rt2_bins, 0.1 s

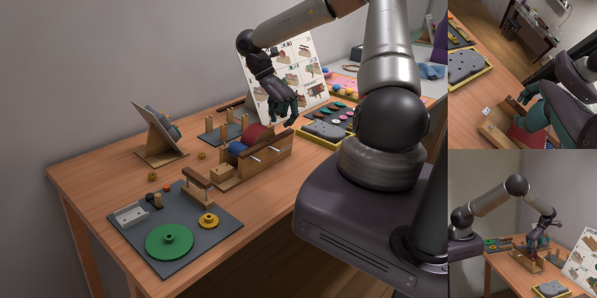R 391 -209 118, 0 2 -100, -100 -6 0, 28, tips 15 26 124, 24 68 125, 7 68 125, -10 41 62, -22 40 57. Base. Camera -58 584 556, 55 -66 -52, -77 -64 0

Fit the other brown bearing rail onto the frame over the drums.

0 141 126 129 123 127 153 180 128 128 128 128 128 128 128 128 128 128 128 128 128 128 128 128 128 128
